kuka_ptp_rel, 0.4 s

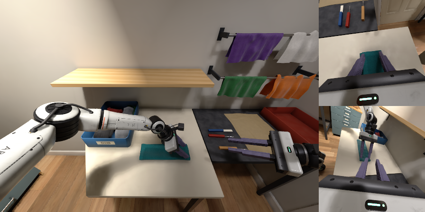R joints 66 98 -93 111 165 -42 57, 404 -299 179, 44 79 -42, 89 -33 31, 29. L joints 83 8 -113 78 -73 32 -30, 463 -137 33, 1 -59 -81, -100 -2 0, 54. Torso joints 393. Base. Head 0 38. Camera 156 0 575, 79 0 -61, 0 -100 0

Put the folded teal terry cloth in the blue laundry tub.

R: PTP_REL {A1 0.00, A2 -0.04, A3 0.00, A4 -0.05, A5 0.00, A6 -0.01, A7 0.01}
L: PTP_REL {A1 -1.07, A2 -0.29, A3 -0.08, A4 -0.98, A5 -0.12, A6 -0.30, A7 -0.78}
